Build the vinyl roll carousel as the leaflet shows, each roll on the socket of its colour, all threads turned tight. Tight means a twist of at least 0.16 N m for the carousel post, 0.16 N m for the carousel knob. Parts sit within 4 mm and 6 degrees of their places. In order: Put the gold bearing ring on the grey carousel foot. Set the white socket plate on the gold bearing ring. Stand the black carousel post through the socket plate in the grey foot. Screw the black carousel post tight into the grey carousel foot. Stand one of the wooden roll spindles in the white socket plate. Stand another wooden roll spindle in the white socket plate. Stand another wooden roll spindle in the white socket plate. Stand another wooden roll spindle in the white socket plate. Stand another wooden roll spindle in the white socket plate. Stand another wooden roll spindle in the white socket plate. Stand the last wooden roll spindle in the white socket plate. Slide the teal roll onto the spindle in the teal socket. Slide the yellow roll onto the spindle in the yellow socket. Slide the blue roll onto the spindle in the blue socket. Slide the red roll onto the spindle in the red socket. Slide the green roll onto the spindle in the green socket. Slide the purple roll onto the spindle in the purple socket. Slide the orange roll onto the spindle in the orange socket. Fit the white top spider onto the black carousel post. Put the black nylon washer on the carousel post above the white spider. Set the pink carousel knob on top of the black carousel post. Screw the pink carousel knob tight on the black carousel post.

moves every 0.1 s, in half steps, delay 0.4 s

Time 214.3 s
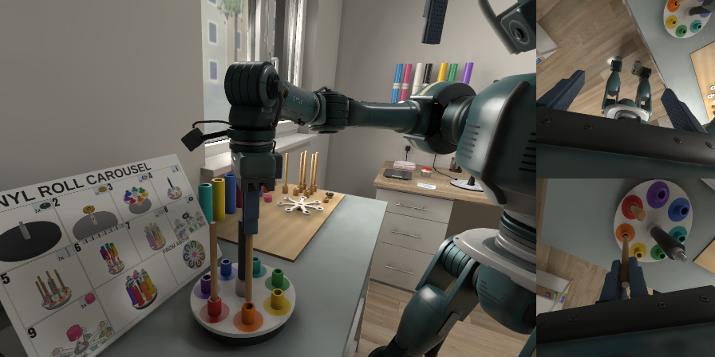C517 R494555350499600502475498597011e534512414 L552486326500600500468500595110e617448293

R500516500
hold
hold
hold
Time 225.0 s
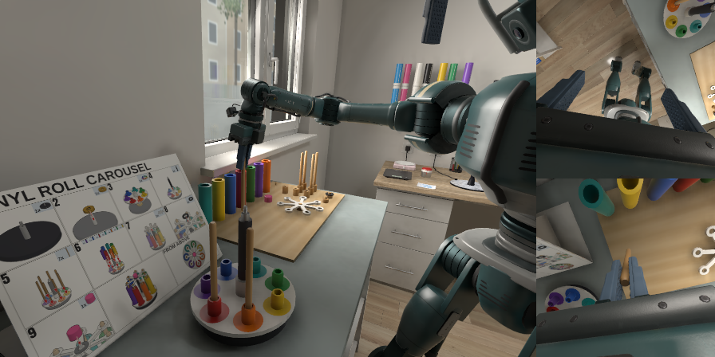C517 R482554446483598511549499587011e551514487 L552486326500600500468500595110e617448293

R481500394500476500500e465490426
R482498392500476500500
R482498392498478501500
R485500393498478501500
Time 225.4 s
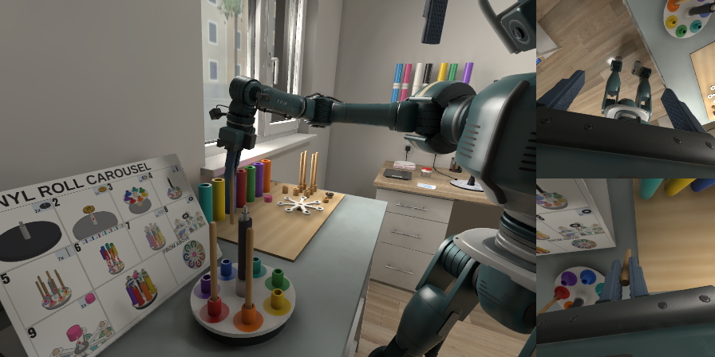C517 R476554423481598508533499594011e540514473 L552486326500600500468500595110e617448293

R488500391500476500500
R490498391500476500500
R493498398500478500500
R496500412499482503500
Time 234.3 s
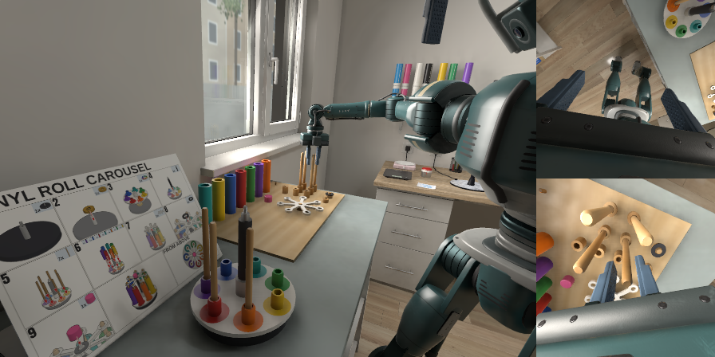C517 R550572540501600500599498511023e619510512 L552486326500600500468500595110e617447293

hold
R500488500e502504499
R500474500e502502499
R500462500e504496499
R497454497e500496500
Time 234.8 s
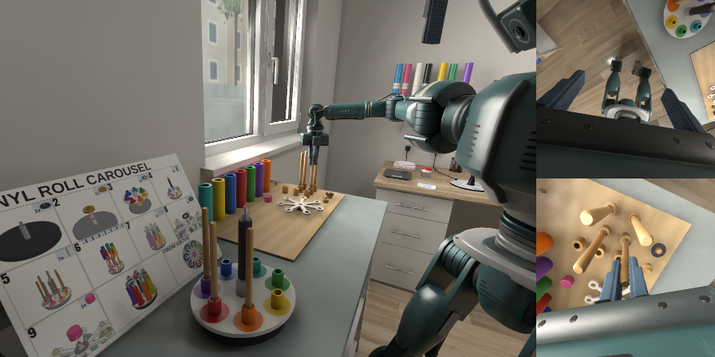C517 R550572540502600500599498511011e619510512 L552486326500600500468500595110e617447293

R481454490500494500500
R458458479500488500500
R437468461500482500500
R423476441500476500500
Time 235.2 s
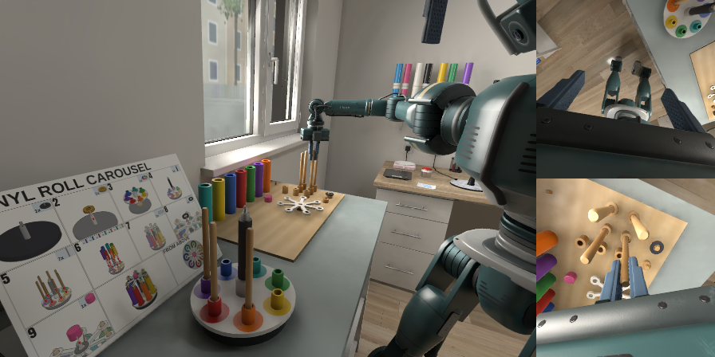C517 R550566540501600500599499511011e619510512 L552486326500600500468500595110e617448293

R423482428500474500500
R426488420500472500500e438506499
R433492414500472500500e444512497
R439494407500472500500
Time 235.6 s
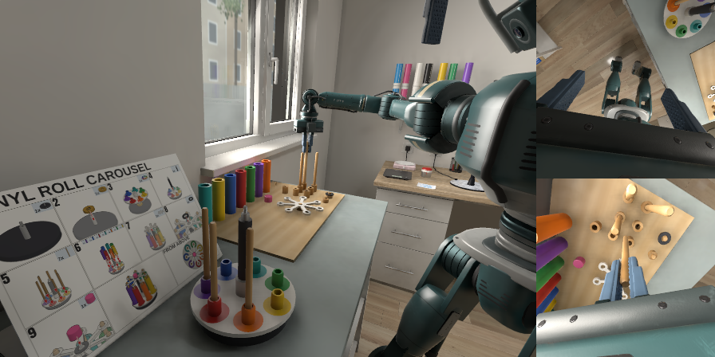C517 R540558534501600500598499521011e613509513 L552486326500600500468500595110e617447293

R446496403498472501500
R449498401498474501500
R455500399500474500500
R459500398500472500500
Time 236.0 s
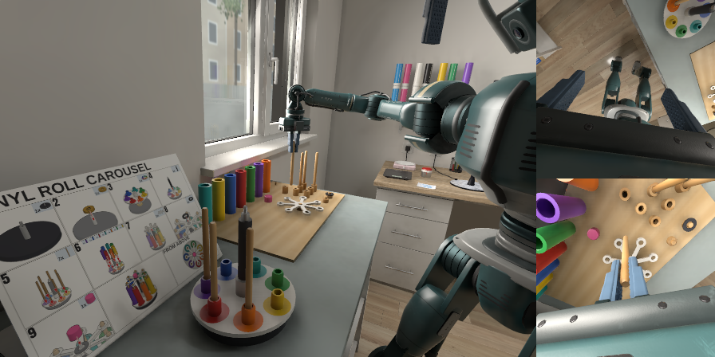C517 R525555517501600501591498541011e600510512 L552486326500600500468500595110e617448293

R463500397498472501500
R466500395498472501500
R471500396500474500500
R472498393500472500500
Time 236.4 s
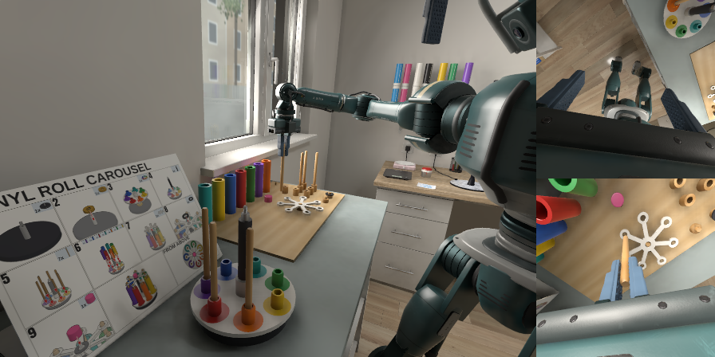C517 R514555495501600502581498559011e589510510 L552486326500600500468500595110e617448293

R474500392500472500500
R478500391498472501500
R480500392497474499500e436502459
R483498394499474498500e436498453
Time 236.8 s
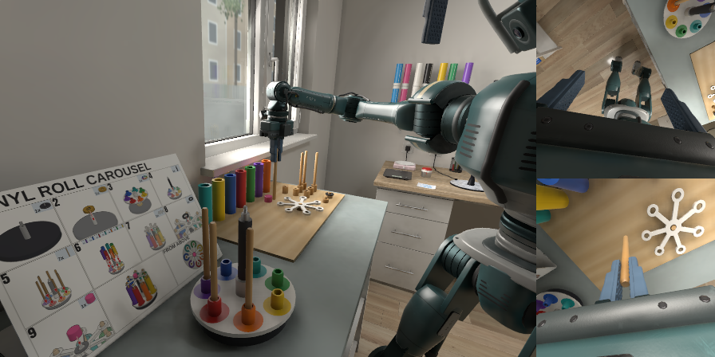C517 R507554473500600502567498574011e576512506 L552486326500600500468500595110e617448293

R485498393500472500500
R488500390500472500500
R490500391498472501500
R492500390498472501500
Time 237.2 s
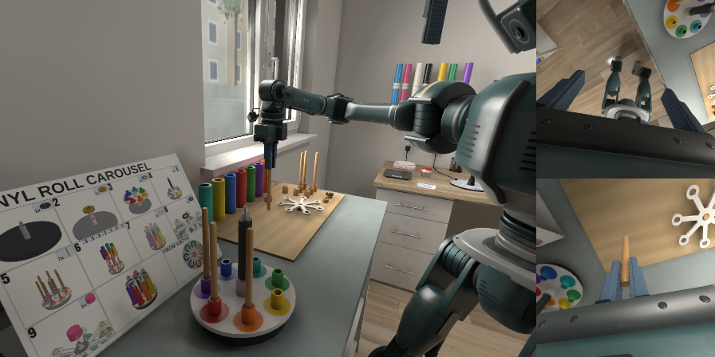C517 R503554449501600501551499586011e562513497 L552486326500600500468500595110e617448293

R496500389498474501500
R498500390500474500500
R501498391500472500500
R503498390498472501500
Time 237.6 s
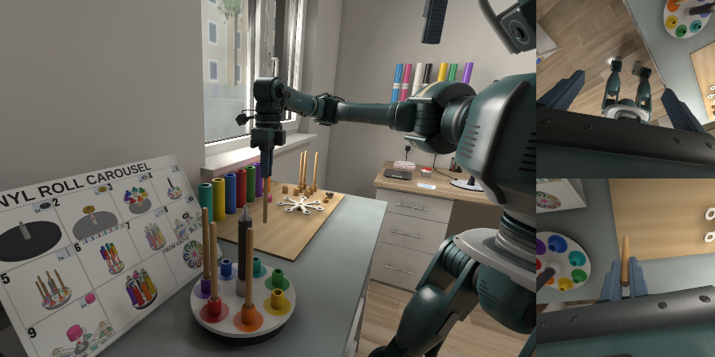C517 R500554426500600502531498595011e548513485 L552486326500600500468500595110e617448293

R507500391498472501500
R510500392500474500500
R514500391500474500500
R516500392498472501500
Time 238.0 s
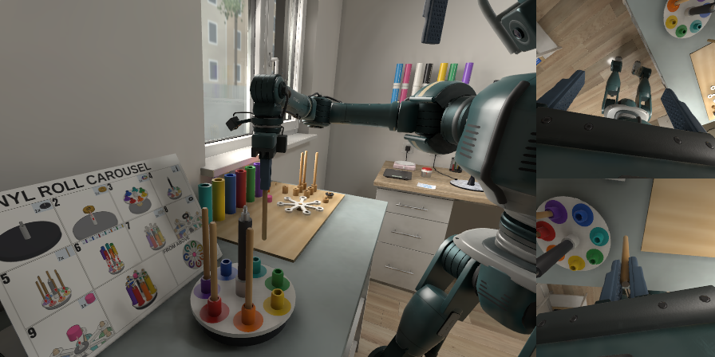C517 R500554399500600502509498600011e536514463 L552486326500600500468500595110e617448293

R520500401498474501500
R522498413498478501500
R519498436500484500500
R513500459500490500500
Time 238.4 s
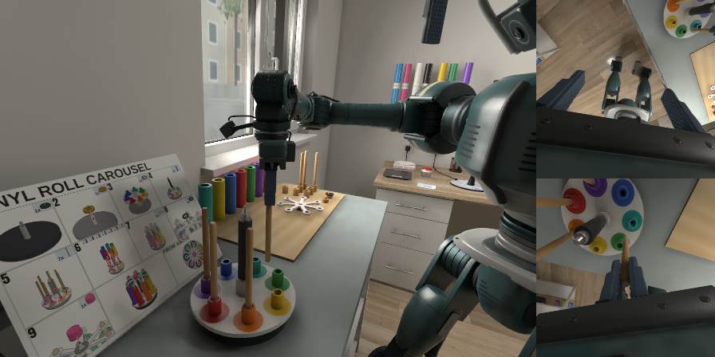C517 R503554378500600502491498600011e532513448 L552486326500600500468500595110e617448293

R506500481
R502500495498498501500
hold
hold
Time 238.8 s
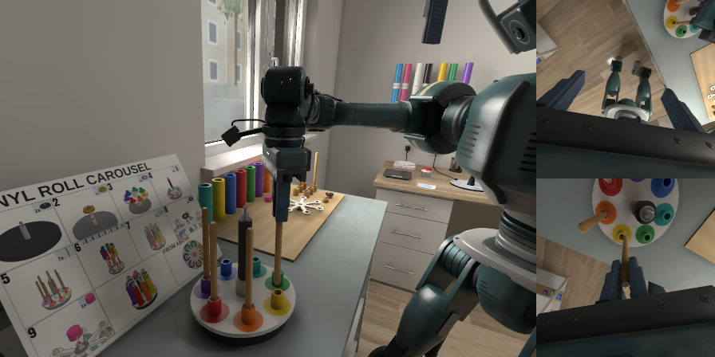C517 R507553361500600502476498597011e531512431 L552486326500600500468500595110e617448293

R498512501501500502500
R498526501
R500536500
R500538500
